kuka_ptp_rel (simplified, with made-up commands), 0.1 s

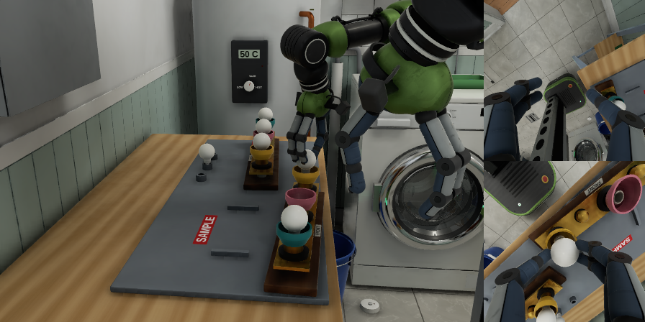R joints -35 -2 85 -10 -109 -21, 363 -33 134, 12 17 -98, 55 81 21, 34, tips 0 -27 145, 12 24 146, -12 24 146. L joints 66 -7 111 42 -108 91, 277 485 271, 0 0 -100, 81 -59 0, 67, tips 0 43 145, 12 -42 147, -12 -41 147. Torso joints 841. Base. Camera 373 971 470, 12 -94 -33, -99 -13 -1

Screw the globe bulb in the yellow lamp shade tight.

R: PTP_REL {A1 0.68, A2 0.14, A3 -0.17, A4 5.22, A5 0.19, A6 11.12}
R: GRIP(19.2)
L: GRIP(67.6)
